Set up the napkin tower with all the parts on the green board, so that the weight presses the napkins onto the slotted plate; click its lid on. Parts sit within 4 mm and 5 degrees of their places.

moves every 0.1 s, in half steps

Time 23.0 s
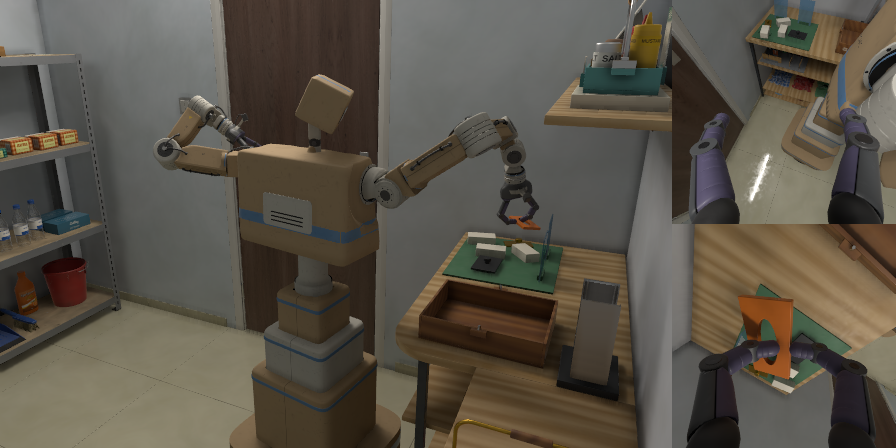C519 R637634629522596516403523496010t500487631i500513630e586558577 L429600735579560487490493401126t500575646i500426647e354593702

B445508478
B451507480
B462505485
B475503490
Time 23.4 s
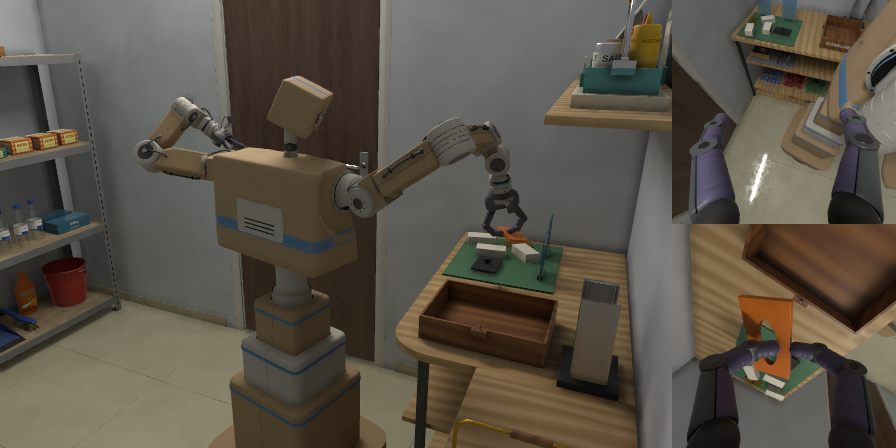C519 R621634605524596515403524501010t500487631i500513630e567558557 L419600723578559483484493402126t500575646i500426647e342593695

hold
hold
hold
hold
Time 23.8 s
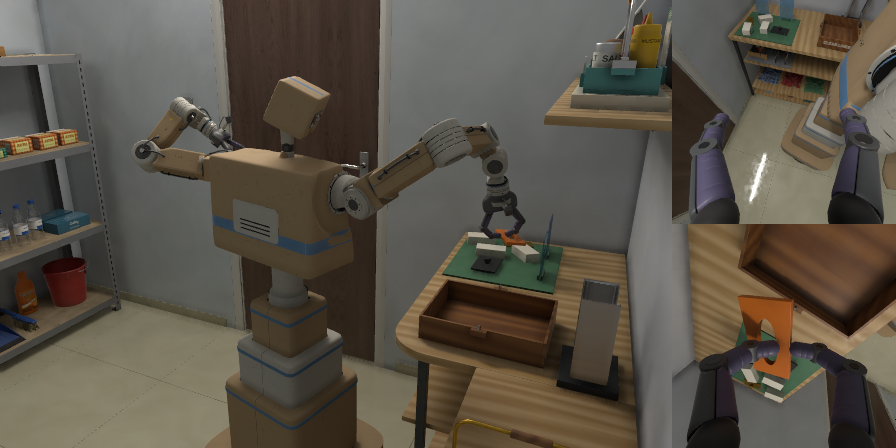C519 R620635603523596514403523502010t500487631i500513630e565558554 L419601723578560482483492402126t500575646i500426647e341593695

hold
hold
hold
hold
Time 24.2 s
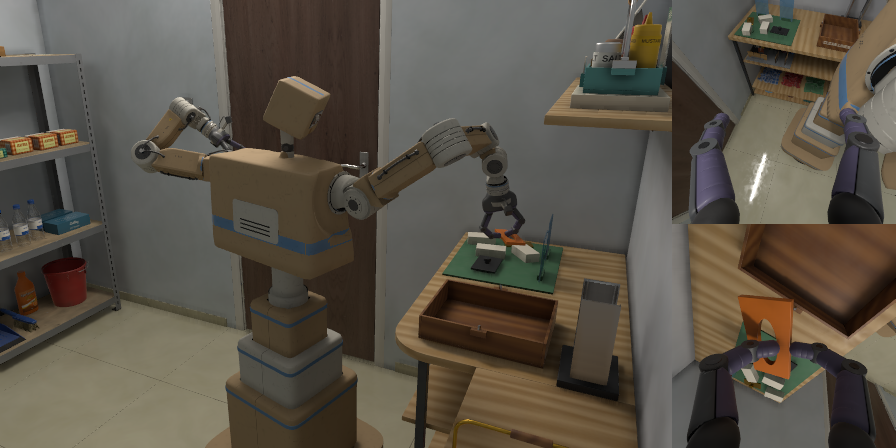C519 R619634603523596515403523502010t500487631i500513630e565558554 L418600722578560482483492402126t500575646i500426647e341593695

R504494489498502500500
R508492474498504498500
R516486451493508497500
R524480431491512495500
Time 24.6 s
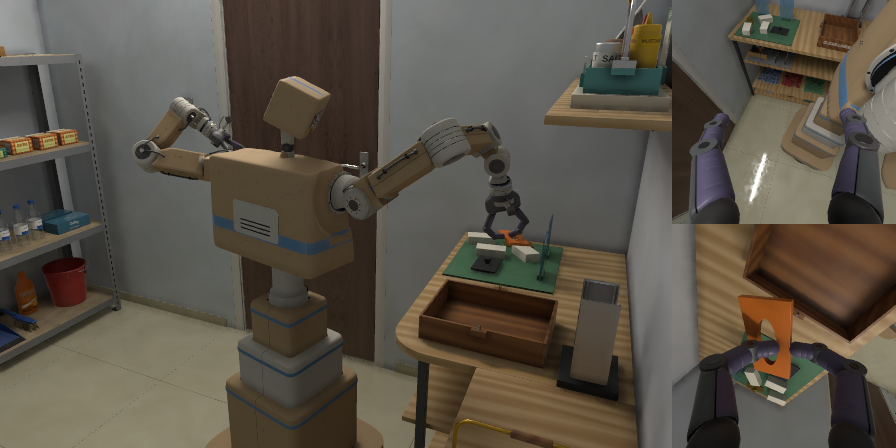C519 R622633598525596512403524504010t500487631i500513630e564557554 L418601722578560482483492402126t500575646i500426647e341593695

R532476413489514496500
R535474407487516496500i500495497
R534474405487516496500t500504498i500494497
R536476402487516494500t500505497i500493496
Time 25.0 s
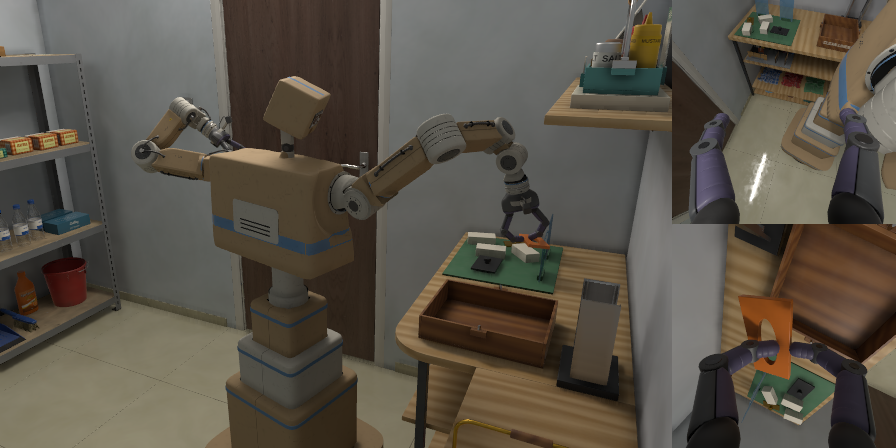C519 R629628578528596501405527513010t500487631i500513630e561555553 L418600722578560482483492402126t500575646i500426647e341593695

R537478400487518494500
R535482400485518496500t500506496i500492496
R537486400485518496500t500507495i500491495
R539492400485518495500t500507496
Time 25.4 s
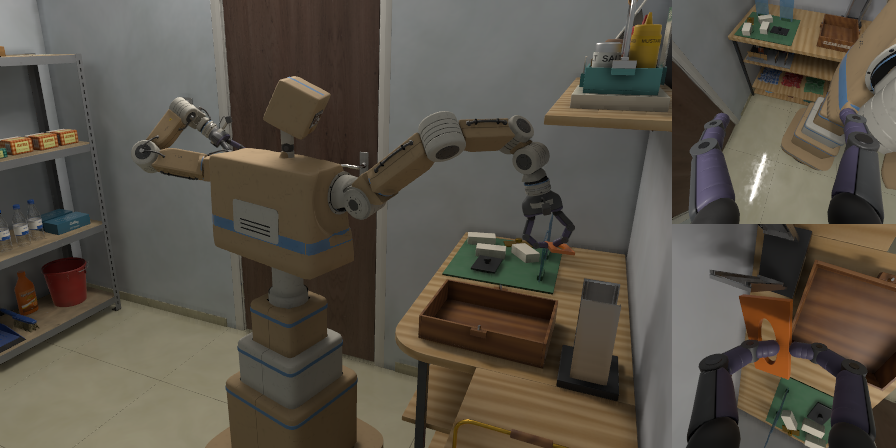C519 R637625557529595489408531522010t500487631i500513629e563554556 L418600722578560482483492402126t500575646i500426647e341593695

R539498398485518495500
R536500402485516496500
R535502409486514498500
R531502420487514496500
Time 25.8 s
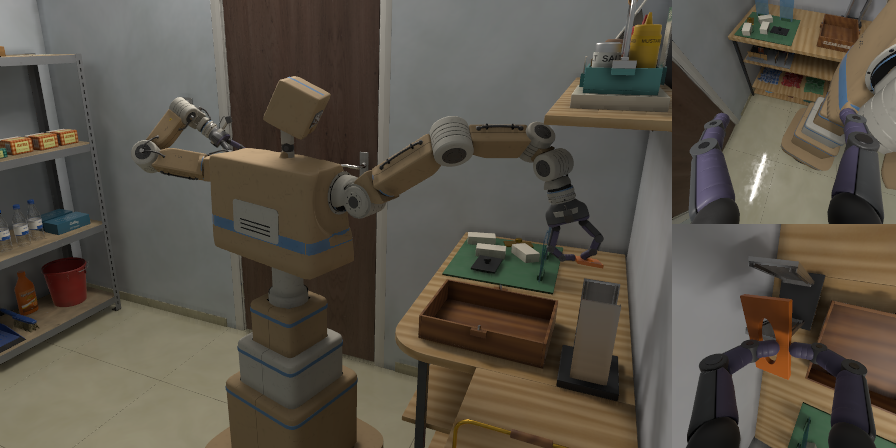C519 R645625536529593476411535529009t500487631i500513629e570558560 L418600722578560482483492402126t500575646i500426647e341593695

R522502441491510497500
R514500465493506497500
R505500483i500493497
Rt500504497i500496499
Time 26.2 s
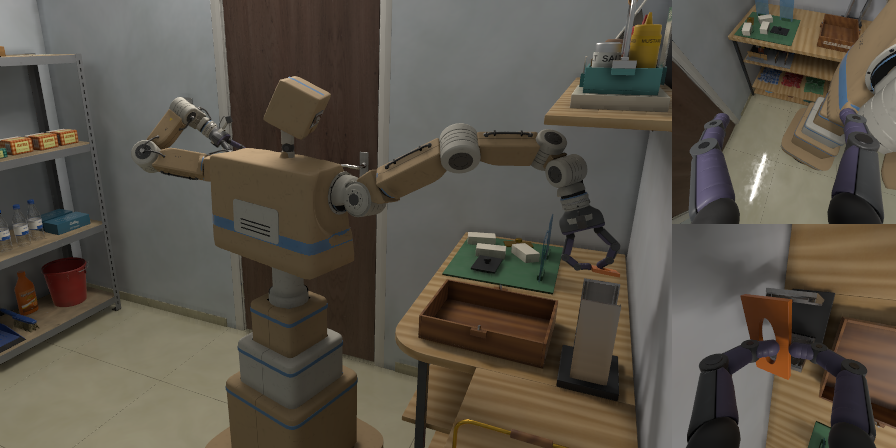C519 R648626527529591470413538532009t500487631i500513629e574562562 L418600722578560482483492402126t500575646i500426647e341593695

Ri500497499
Ri500497499
hold
hold
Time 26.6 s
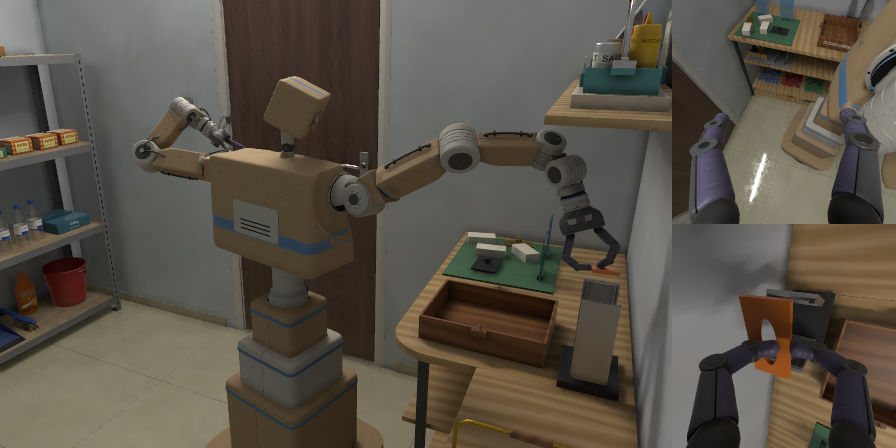C519 R648626527529591470413538532010t500487631i500513630e574562562 L418600722578560482483492402126t500575646i500426647e341593695

hold
R496494501
hold
hold
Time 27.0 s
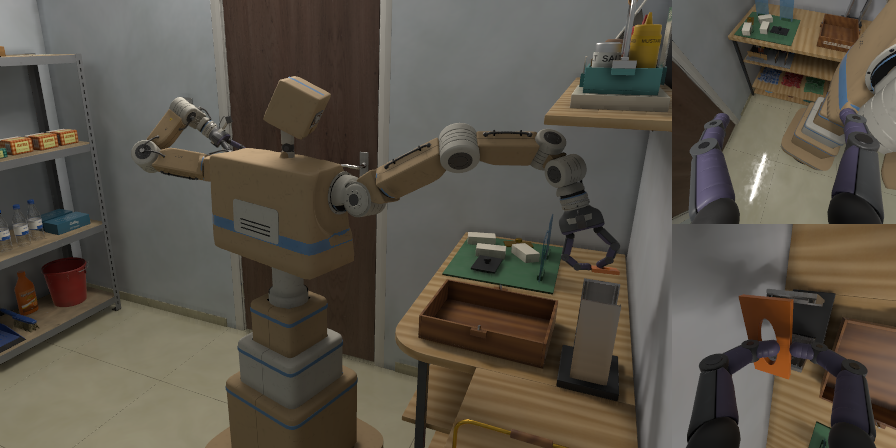C519 R648626527529591470413538532010t500487631i500513630e574562562 L418600722578560482483492402126t500575646i500426647e341593695

hold
R500508500500502500500
R500520498
R500532498498502500500
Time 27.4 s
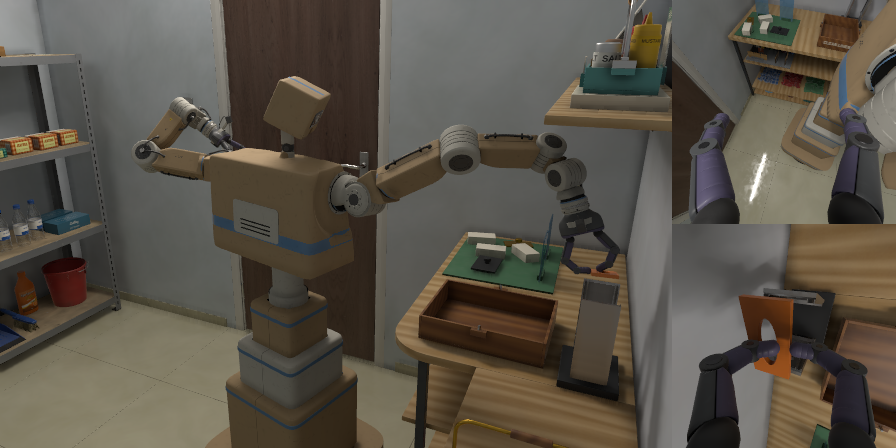C519 R649629527529591469414538533010t500487631i500513630e574563561 L418600722578560482483492402126t500575646i500426647e341593695

R500536498
R498538498
R498540498
R498550500
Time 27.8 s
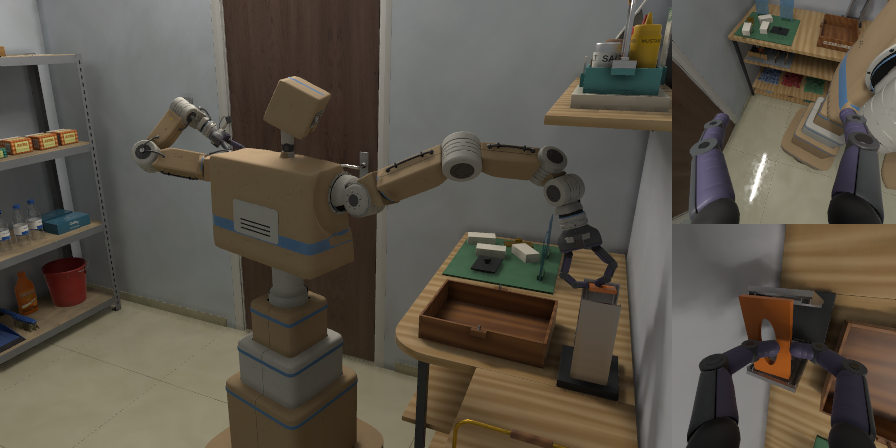C519 R649638527528591469414538533010t500487631i500513630e575566558 L418600722578560482483492402126t500575646i500426647e341593695

R498560500
R496570501
R498572500
R498570498
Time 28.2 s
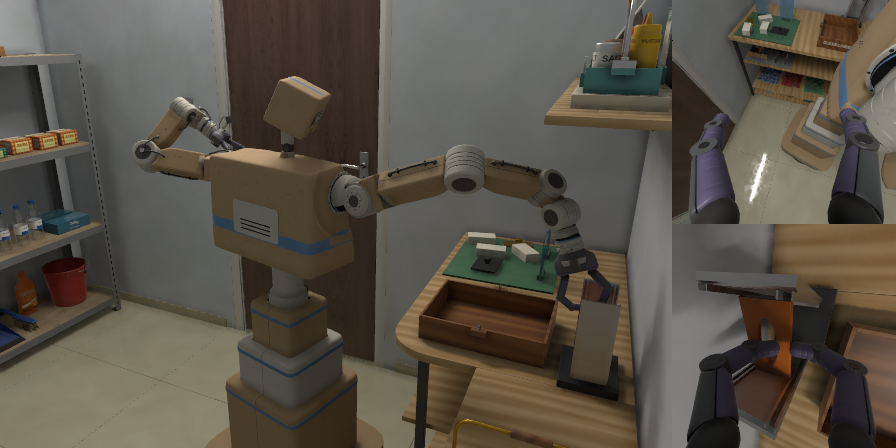C519 R649654527528591469414538533010t500487631i500514630e576573554 L418600722578560482483492402126t500575646i500426647e341593695

R498570498
R498568500
R498560500
R498542500
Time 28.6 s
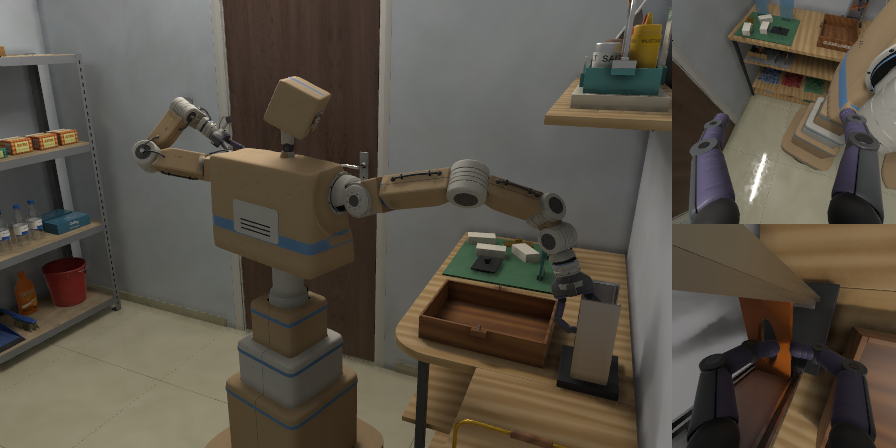C519 R649668526528591469414538533010t500487631i500514630e578582553 L418600722578560482483492402126t500575646i500426647e341593695

R496530501
R498516500506502497500
R498512500515502495500
R500508498523500492500
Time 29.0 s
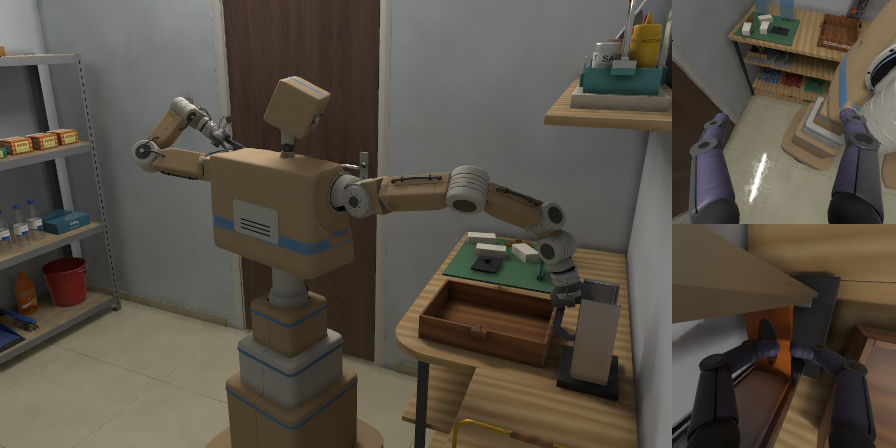C519 R649672527530592475415538537010t500487631i500514630e578585551 L418600722578560482483492402126t500575646i500426647e341593695

R498510498527500491500
R496510499527500491500
R496510499525500492500
R498506498519500495500
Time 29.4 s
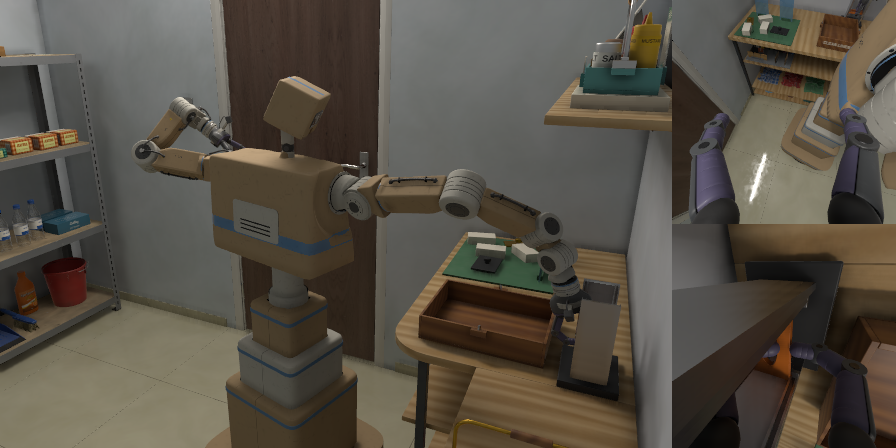C519 R648675527535593493417535544010t500487631i500514630e574586545 L418600722578560482483492402126t500575646i500426647e341593695

R500504498513500496500
hold
R498498500502500500500i500496499
Rt500503498
hold
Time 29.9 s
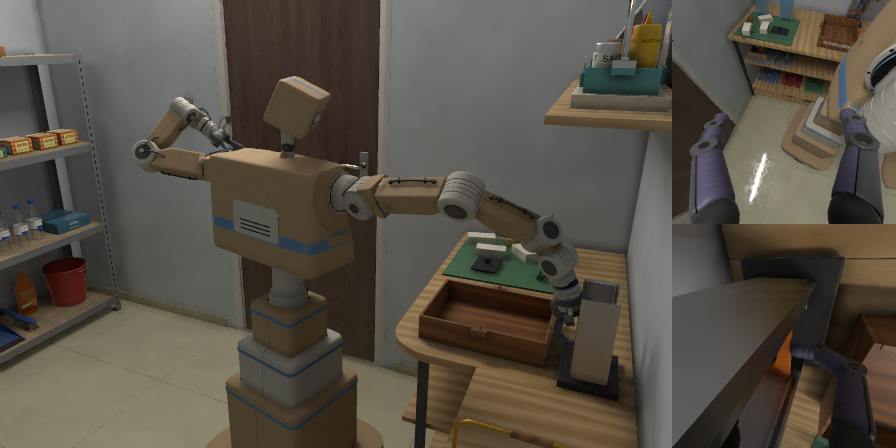C519 R649676527536593497417534545010t500487631i500513630e573587544 L418600722578560482483492402126t500575646i500426647e341593695

Ri500497499
Rt500501500i500499500
Rt500499500i500501500
Rt500497500i500504500
Rt500494500i500506500
Rt500493500
Ri500503501
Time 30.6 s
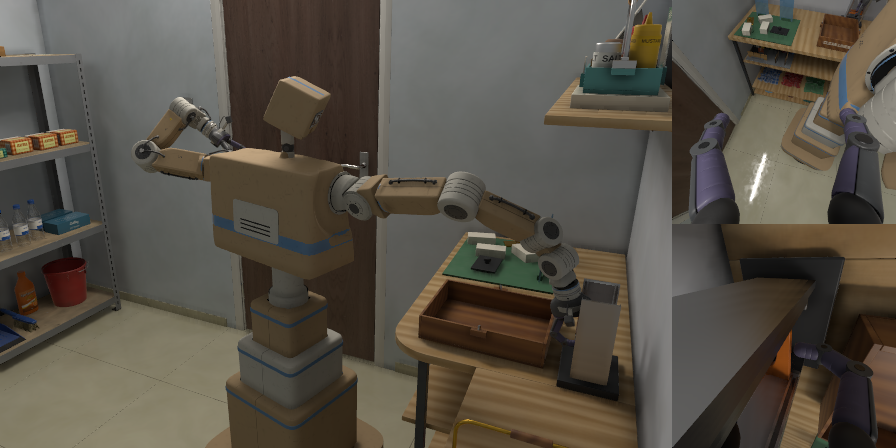C519 R649676527536593497417534545021t500481631i500519630e573587544 L418600722578560482483492402126t500575646i500426647e341593695

Rt500498500
hold
R498486500
R498474500
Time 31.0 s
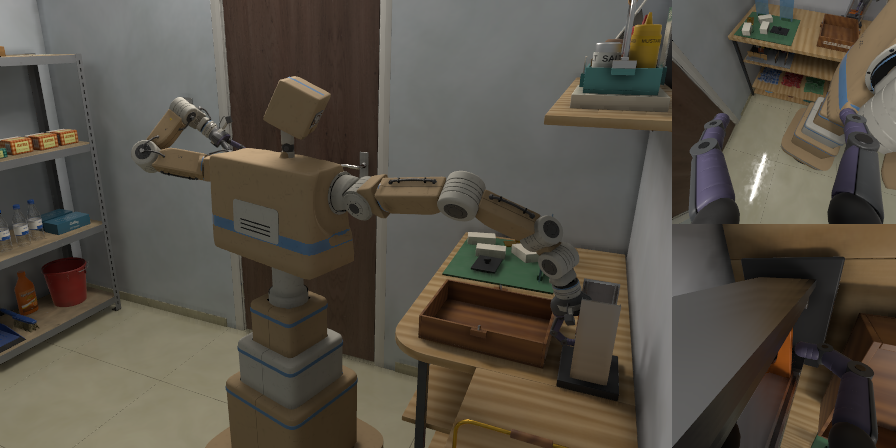C519 R649675527536593497417534545023t500480631i500519631e573586544 L418600722578560482483492402126t500575646i500426647e341593695

R498456500t500500499
R498438500
R498412500
R498396500
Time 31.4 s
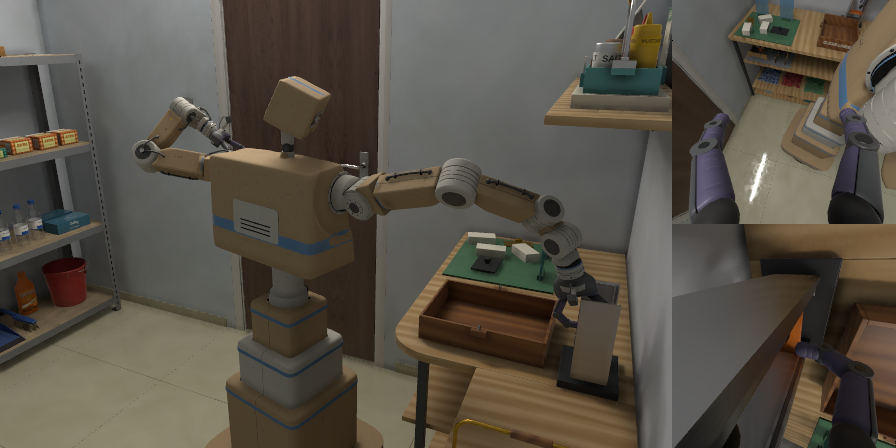C519 R649660527537593496418534545023t500480630i500519631e571579544 L418600722578560482483492402126t500575646i500426647e341593695

R498388500
R498384500
R498390500
R498404502
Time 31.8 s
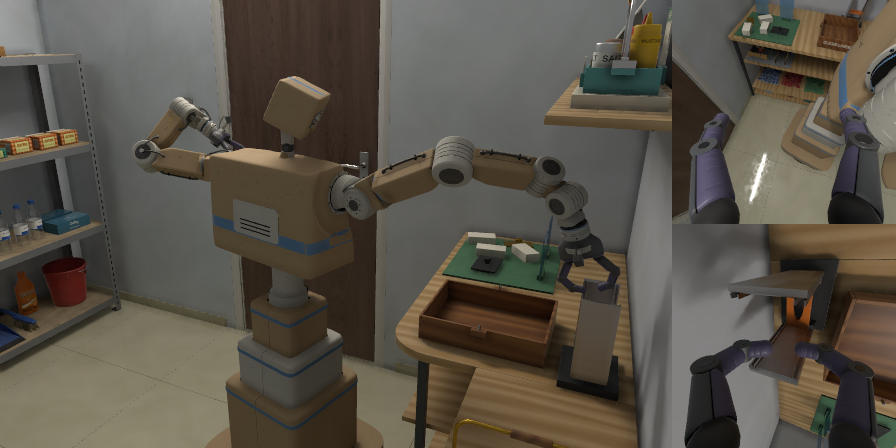C519 R649637527536593496417534545023t500480630i500519631e568567549 L418600722578560482483492402126t500575646i500426647e341593695

R498432500
R498454500
R498478498
hold
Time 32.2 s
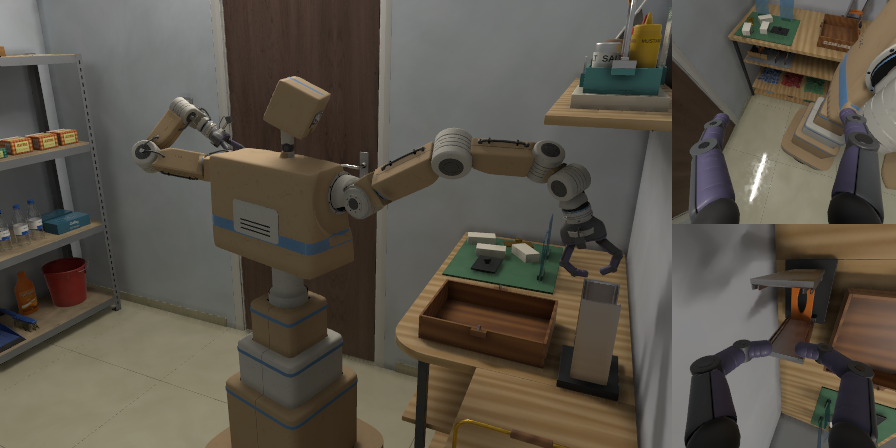C519 R649630527536593496417534545023t500480630i500519631e568563552 L418600722578560482483492402126t500575646i500426647e341593695

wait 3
Rt500500501
Rt500494506i500506506
Rt500479515i500523515
Rt500463517i500542517
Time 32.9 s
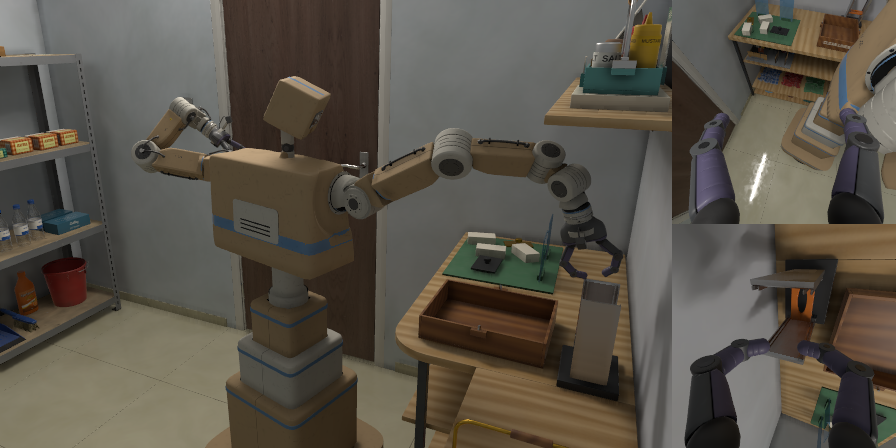C519 R649630527536593497417534545037t500472637i500526638e568563552 L418600722578560482483492402126t500575646i500426647e341593695

Rt500456509i500547509
Rt500468502
Rt500482498i500517498
hold
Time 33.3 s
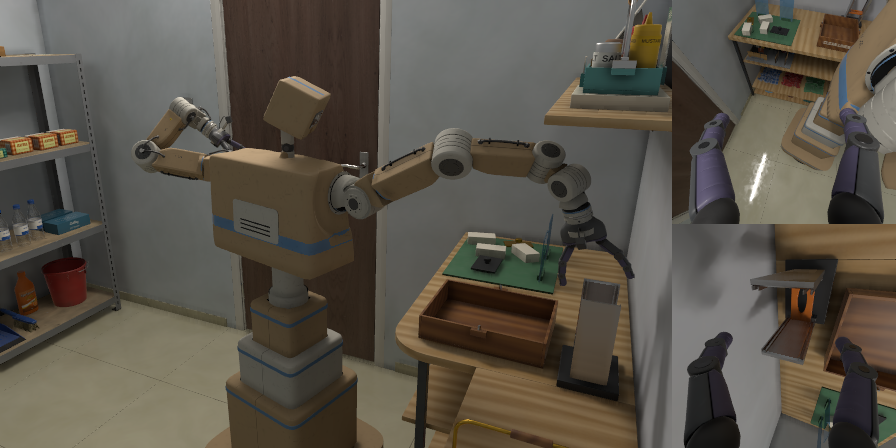C519 R649630527536593497417534545126t500428647i500572647e568563552 L418600722578560482483492402126t500575646i500426647e341593695

hold
hold
B504501506
B512502517
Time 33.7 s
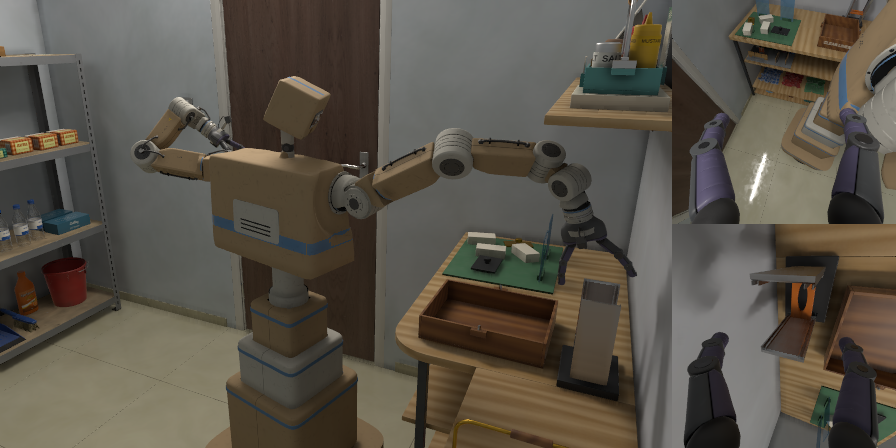C519 R650630529536593497417534544126t500426646i500575647e569563553 L417600722578560483484493401126t500575646i500426647e341593694

B520503530
B529504542
B536505553
B542507562
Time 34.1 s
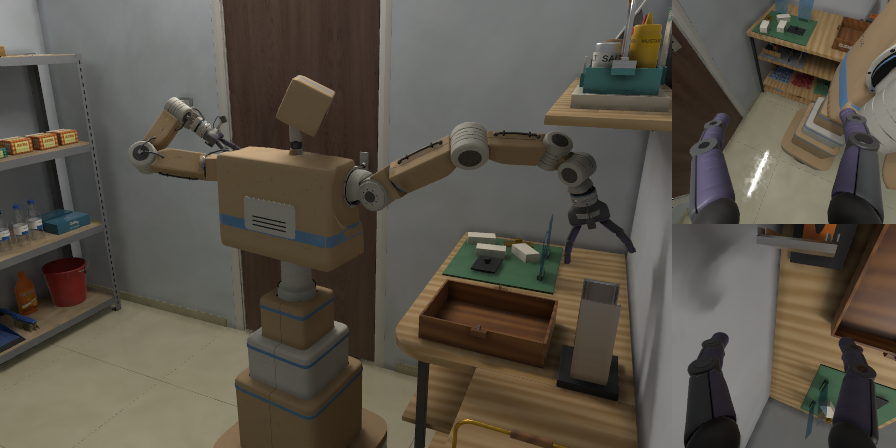C519 R669630567536593502412534533126t500426646i500575647e584563577 L413600727580560494498492400126t500575646i500426647e340593690

B546508568
B552509575
B553510577
B553510579
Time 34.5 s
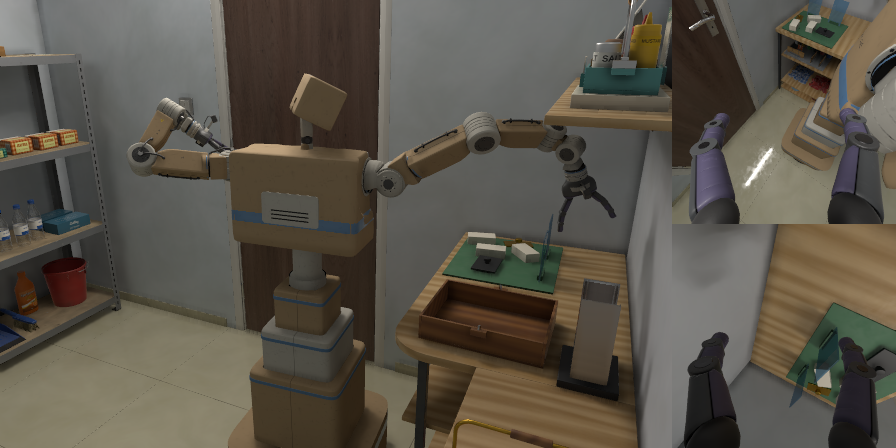C519 R688630634535593510407534512126t500426646i500575647e602563623 L403600734579560511520492402126t500575646i500426647e340593681

B552510578
B550509574
B548509569
B542507562
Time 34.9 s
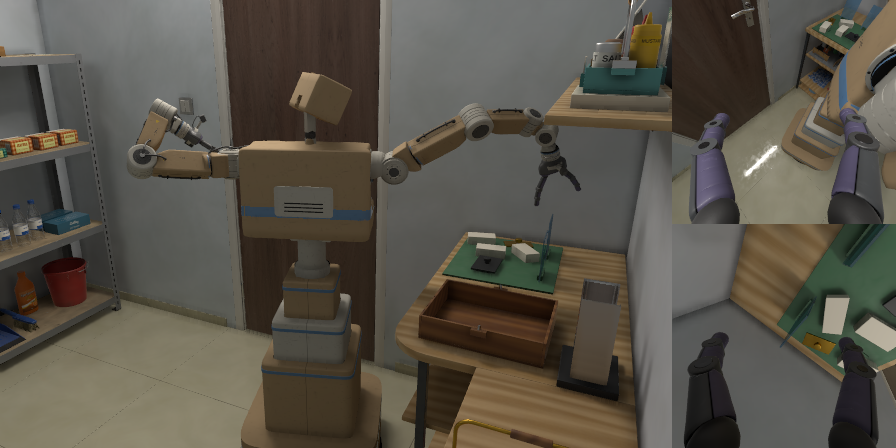C519 R692630702532593517406534492126t500426646i500575647e610563673 L392600738575560528540492409126t500575646i500426647e342593673

B536506553
R498496495 B529505542
B521503531
B512501519
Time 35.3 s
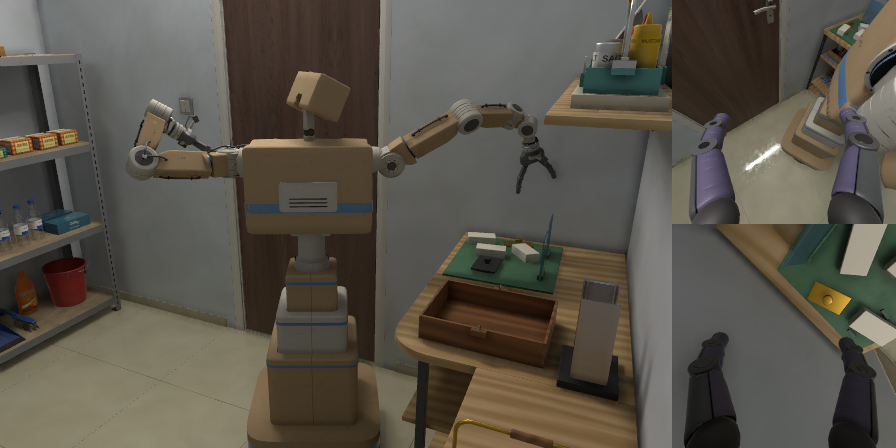C519 R688630738530593520408534481126t500426646i500575647e610563704 L386601739571560537550492414126t500575646i500426647e345593668

hold
hold
hold
hold
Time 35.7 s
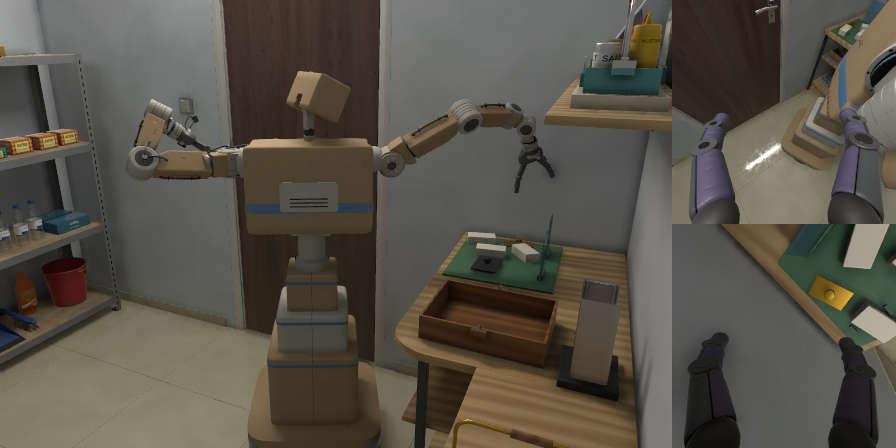C519 R688630739530593521408534481126t500426646i500575647e610563707 L386600738571560537551493414126t500575646i500426647e345593667

hold
hold
hold
R495498488497500501500t500502500i500497500
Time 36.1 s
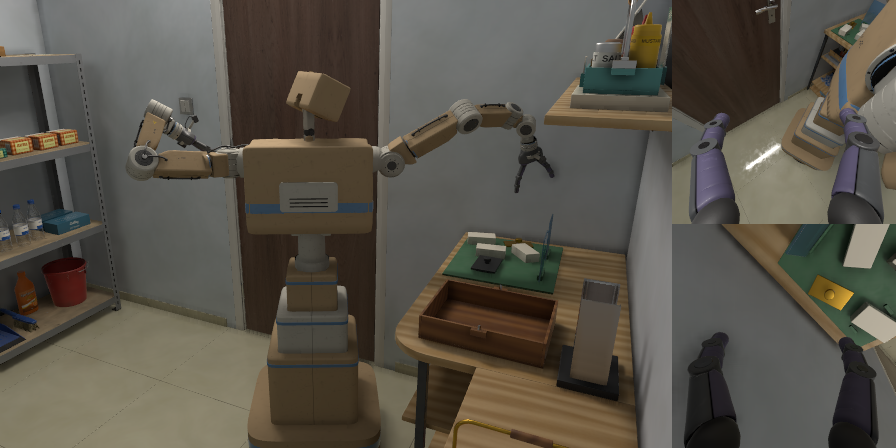C519 R688630739530593521408534481126t500426646i500574647e610563707 L386600739571560537551492414126t500575646i500426647e345593668

R491500476494502503500t500512500i500487500
R486504457488504509500t500512500i500488500
R482508436483504513500t500511499i500490499
R478514420476504516500t500507499i500490499
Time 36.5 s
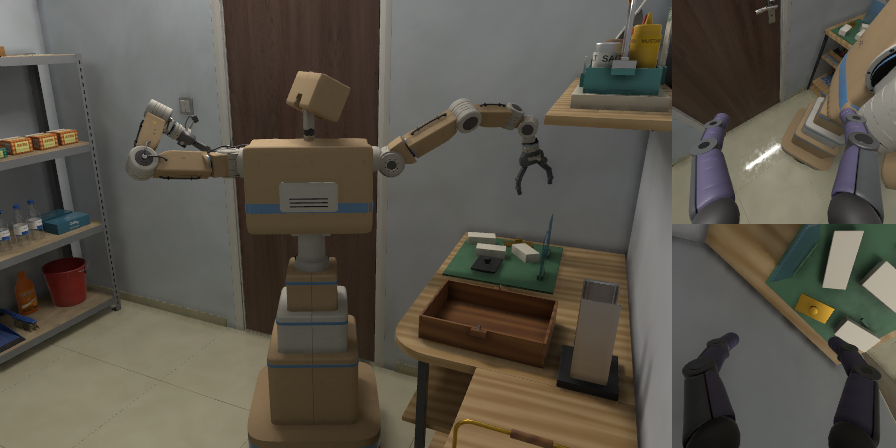C519 R685632728524597511405525480104t500439646i500560647e610563707 L386600739571560537551492414126t500575646i500426647e345593668

R474518410474506517500t500505500i500489500
R473522408473506519500t500505500i500488500
R472524409474506520500t500506500i500488500
R474534410474506517500t500507500i500495500
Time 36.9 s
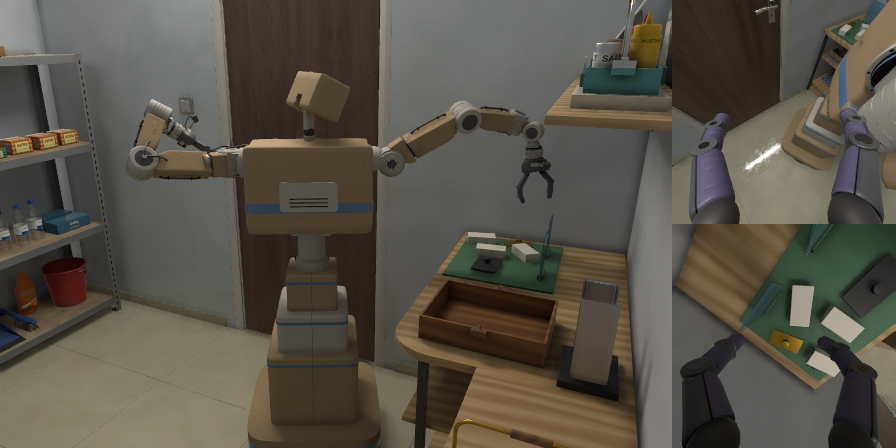C519 R679637708510599491402508481083t500447646i500546647e611564709 L386600739571560537551492414126t500575646i500426647e345593668

R477544421476506516500t500508500i500495500
R484556449484504511500t500508500
R492564474491502507500t500500501i500493500
R498550492t500510500i500477497
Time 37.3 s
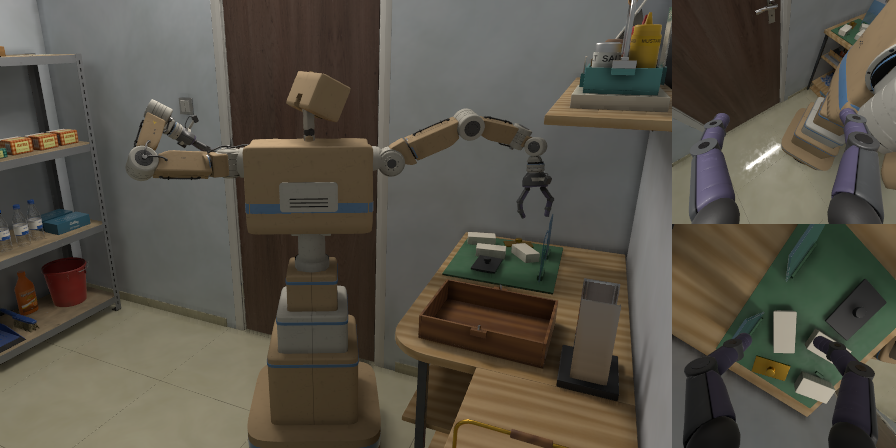C519 R676650699503598482402499483072t500453646i500541647e614570710 L386600739571560537551492414126t500575646i500426647e345593668

R497534498t500502500i500499500
R497512501i500505500
Rt500499500
Ri500506500
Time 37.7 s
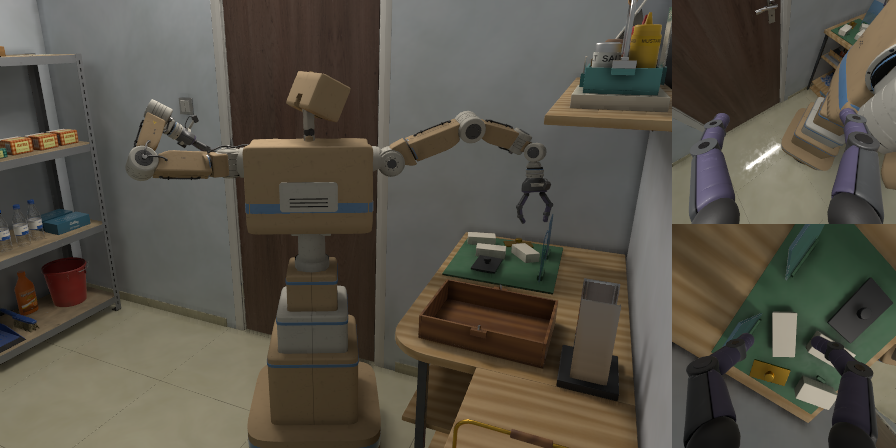C519 R676653699503598481401500483068t500456646i500541646e615573709 L386600739571560537551492414126t500575646i500426647e345593668

hold
hold
hold
R497510501498498499500
R495526504
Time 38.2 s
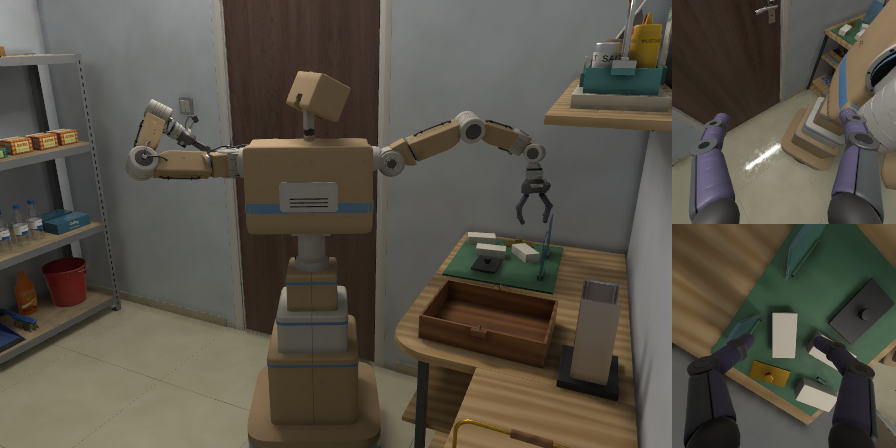C519 R676655699503598481402500482069t500457646i500543646e615573709 L386600739571560537551492414126t500575646i500426647e345593668

R494546503501496498500
R494560503
R496564502
R498560499t500499500
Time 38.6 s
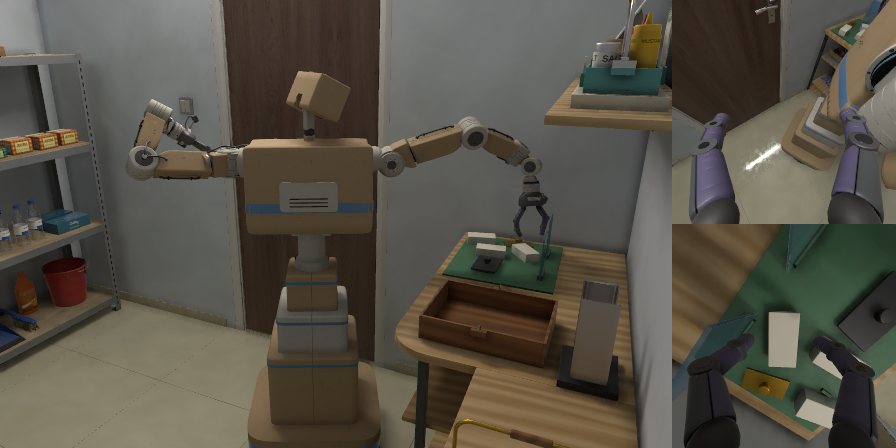C519 R675668700504598481402500481069t500457646i500543646e617578707 L386600739571560537551492414126t500575646i500426647e345593668

R498558499
R498556499
R497552501
R500544500
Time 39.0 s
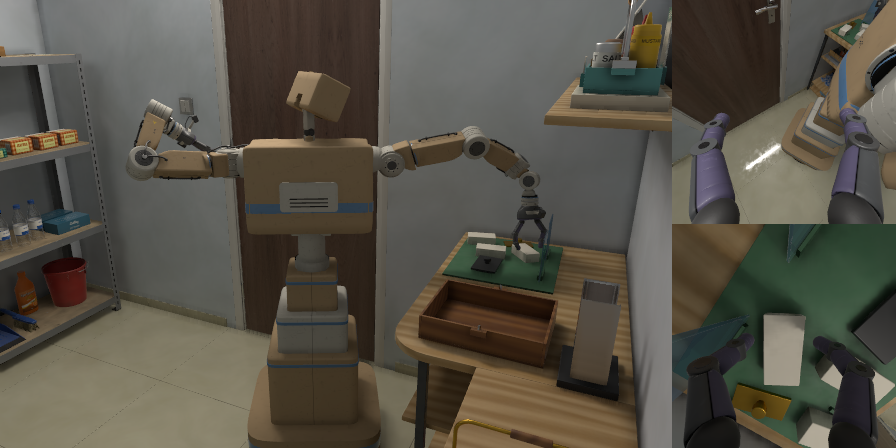C519 R675680700504598481402500481070t500456646i500543646e619586707 L386600739571560537551492414126t500575646i500426647e345593668

R500532500
R498522499
R498508499
hold
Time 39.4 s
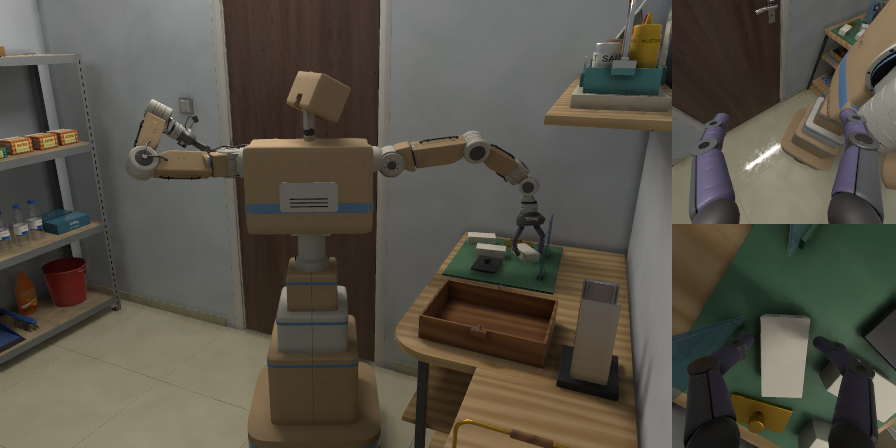C519 R675684700504598481402500480070t500456646i500543646e620590707 L386600739571560537551492414126t500575646i500426647e345593668

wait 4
R499498502
hold
hold
R498496499
hold
Rt500505500i500495500
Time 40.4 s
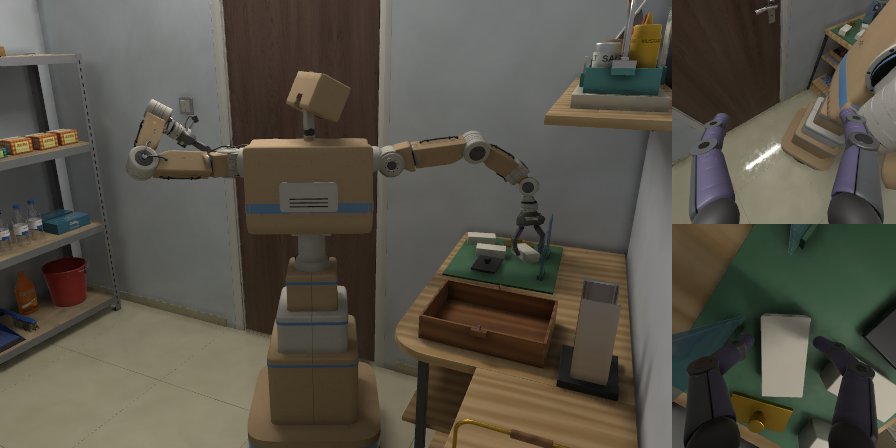C519 R675684700504598481402500480070t500456646i500543646e620590707 L386600739571560537551492414126t500575646i500426647e345593668

hold
Rt500505500i500495500
Rt500505500i500495500
Rt500505500i500495500
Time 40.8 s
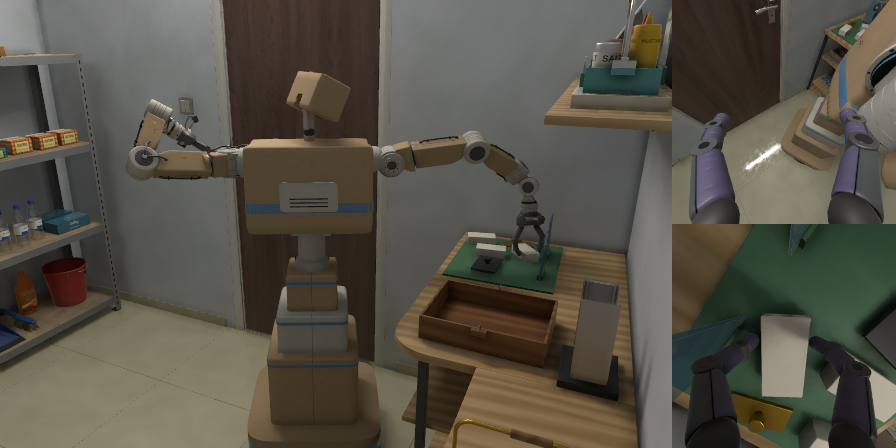C519 R675684700504598481402500480057t500463646i500537646e620590707 L386600739571560537551492414126t500575646i500426647e345593668

Rt500505500i500495500
Rt500505500i500495500
Rt500505500i500495500
Rt500503499
Rt500506498i500490498
Rt500509498i500486497
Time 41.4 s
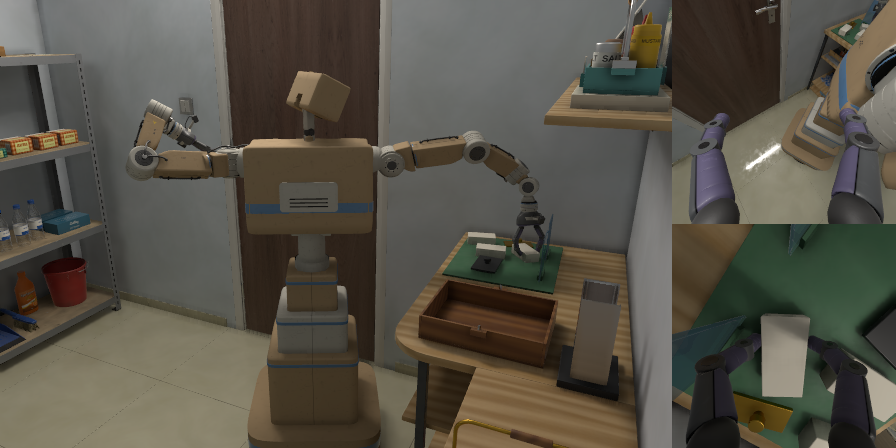C519 R675684700504598481402500480050t500467646i500533647e620590707 L386600739571560537551492414126t500575646i500426647e345593668

hold
R498490499t500510498i500486497
R498480499
R498462499
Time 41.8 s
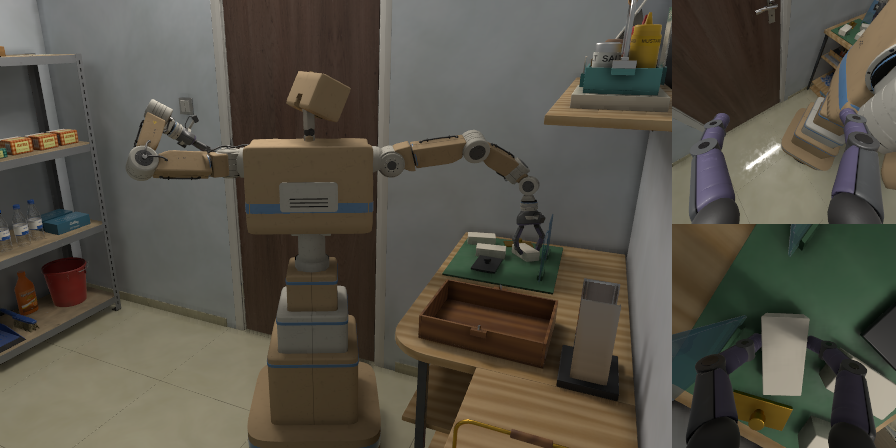C519 R675683700504598481402500480047t500468646i500532646e620589707 L386600739571560537551492414126t500575646i500426647e345593668

R499440502
R497418501
R498396499
R498382499
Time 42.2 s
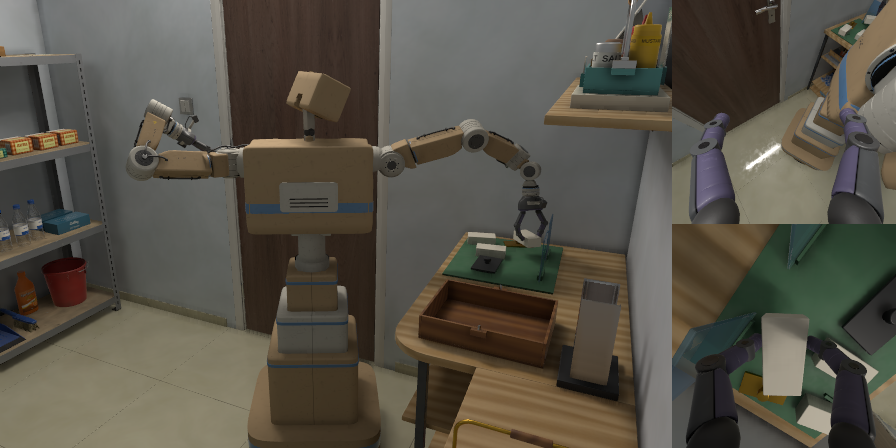C519 R675667700505598481402501480046t500469646i500532646e617578707 L386600739571560537551492414126t500575646i500426647e345593668

R498382499
R498384499
R504384498
R510386494503500502500
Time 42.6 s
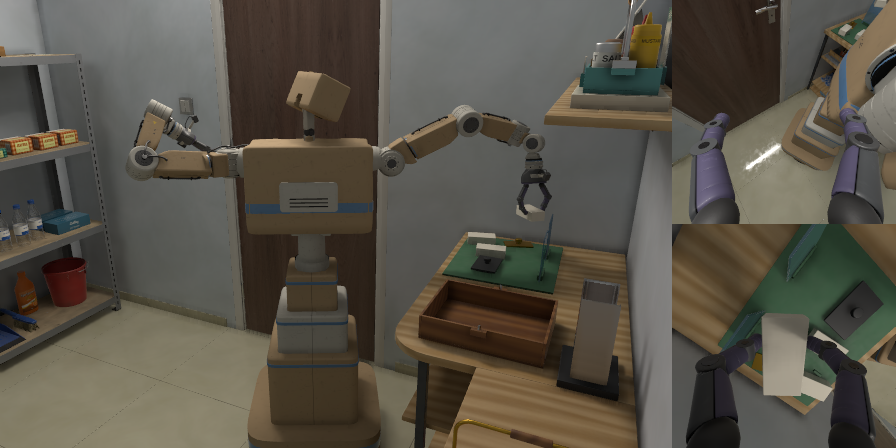C519 R676642700505598481402501480046t500469646i500532646e612567710 L386600739571560537551492414126t500575646i500426647e345593668

R516396493505500503500
R517418494505500503500
R513442494
R506468494
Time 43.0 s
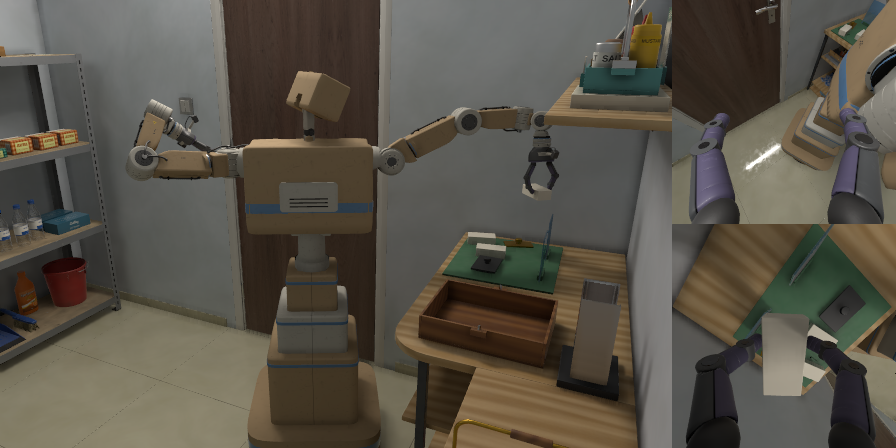C519 R679625699503599484402500480046t500469646i500532646e612569713 L386600739571560537551492414126t500575646i500426647e345593668

hold
hold
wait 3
R498498499
hold
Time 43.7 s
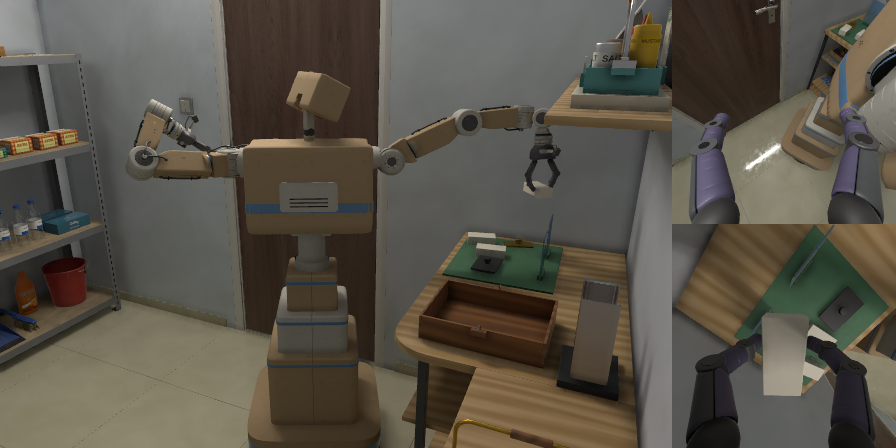C519 R680624698503599484402500480046t500469646i500532646e613569713 L386600739571560537551492414126t500575646i500426647e345593668

R498498499501500498500
hold
hold
hold
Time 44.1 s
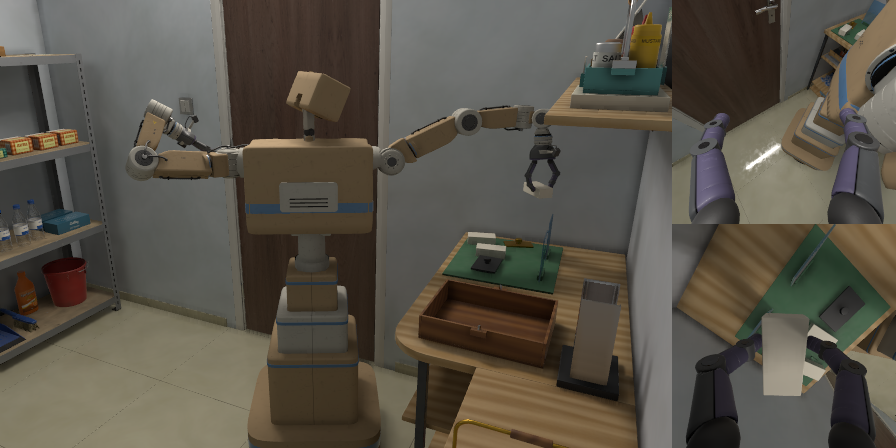C519 R680624698504599485402501480046t500469646i500532646e613569713 L386600739571560537551492414126t500575646i500426647e345593668

B496498493
B489494482
B481491468
B473488456
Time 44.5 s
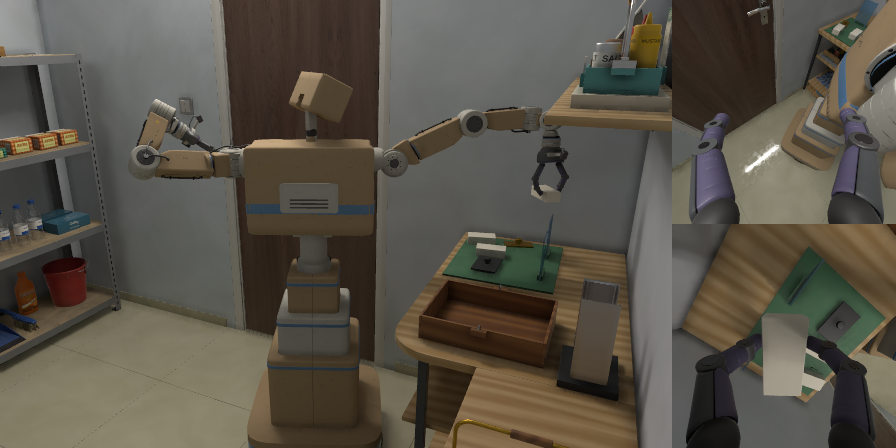C519 R682624680503599484401501487046t500469646i500532646e615569702 L391601740574560532545492411126t500575646i500426647e346593670

B466484445
B461482436
B457481430
B454480426
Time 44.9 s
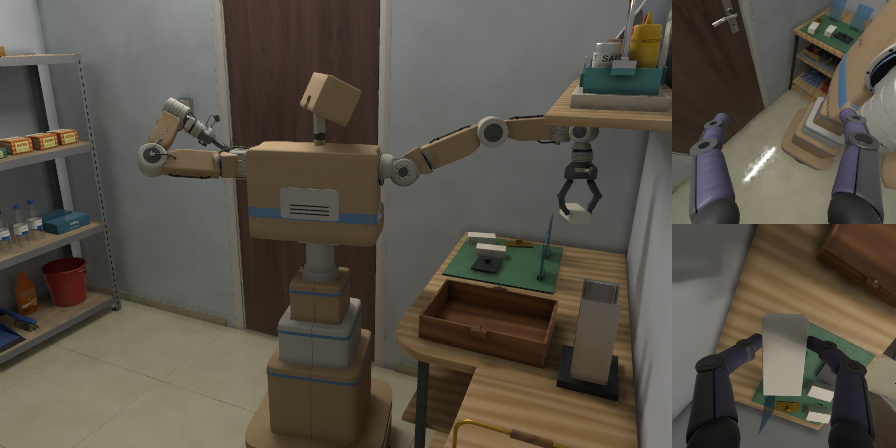C519 R682624623499599484400500506046t500469646i500532646e620569661 L408600738578560517527492404126t500575646i500426647e349593678

B451479421
B452480423
B454480426
B458481431
